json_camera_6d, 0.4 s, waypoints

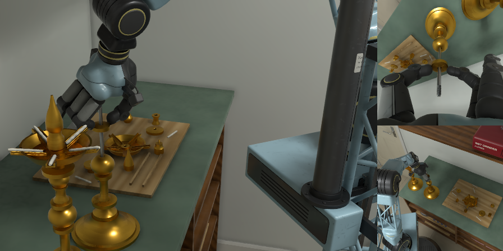R -189 -4 1107, -25 74 63, -77 25 -59, 31, tips 0 -29 159, 30 108 170, 0 25 161, -30 95 176. Base. Camera 756, 3 -90 -43
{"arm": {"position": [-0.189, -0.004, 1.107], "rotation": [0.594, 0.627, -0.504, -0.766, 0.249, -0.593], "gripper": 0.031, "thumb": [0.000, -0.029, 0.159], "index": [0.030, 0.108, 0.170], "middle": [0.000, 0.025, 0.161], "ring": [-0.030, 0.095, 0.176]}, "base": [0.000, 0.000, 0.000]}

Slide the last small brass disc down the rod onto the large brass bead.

{"arm": {"position": [-0.190, 0.021, 1.117], "rotation": [0.554, 0.730, -0.400, -0.762, 0.251, -0.597], "gripper": 0.016, "thumb": [0.000, -0.013, 0.151], "index": [0.030, 0.109, 0.170], "middle": [0.000, 0.001, 0.148], "ring": [-0.030, 0.095, 0.176]}, "base": [0.000, 0.000, 0.000]}
